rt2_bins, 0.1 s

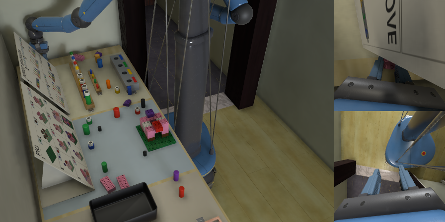R 72 -218 88, -19 -1 -98, -9 100 0, 46. L 525 508 23, -15 9 -98, 50 87 0, 30. Base. Camera -1102 949 1056, 58 -47 -67, -63 -78 0

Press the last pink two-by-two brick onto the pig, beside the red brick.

0 128 128 128 128 128 128 130 128 128 132 128 128 128 254 128 128 128
